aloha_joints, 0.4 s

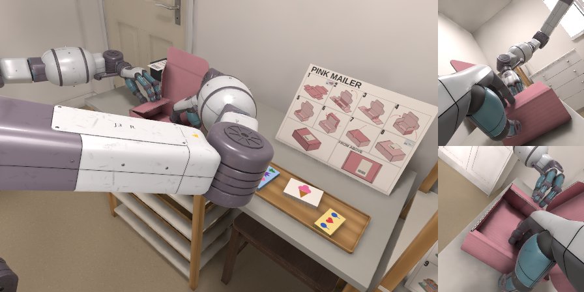R joints 98 35 -83 82 100 -56 -55, 774 -46 24, 7 -2 -100, -2 100 -2, 69, tips 21 13 153, 30 103 154, 5 102 154. L joints 71 39 -44 69 137 -72 -91, 771 155 73, 2 -72 -69, -2 69 -72, 39, tips 21 -29 153, 30 -87 155, 6 -89 155. Torso joints 418. Base. Camera 135 -665 641, 64 47 -60, 64 -76 9
[1.235, 0.677, -0.760, 1.208, 2.393, -1.251, -1.589, 0.33, 0.021, -0.029, 0.153, 0.030, -0.087, 0.155, 0.006, -0.089, 0.155, 1.708, 0.607, -1.449, 1.437, 1.746, -0.979, -0.957, 0.58, 0.021, 0.013, 0.153, 0.030, 0.103, 0.154, 0.005, 0.102, 0.154, 0.418, 0.000, 0.000, 0.000]

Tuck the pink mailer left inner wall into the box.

[1.238, 0.674, -0.762, 1.200, 2.391, -1.254, -1.589, 0.30, 0.022, -0.029, 0.153, 0.030, -0.087, 0.155, 0.006, -0.085, 0.155, 1.710, 0.599, -1.463, 1.431, 1.726, -0.977, -0.946, 0.61, 0.021, 0.013, 0.153, 0.031, 0.110, 0.155, 0.005, 0.102, 0.154, 0.417, 0.000, 0.000, 0.000]
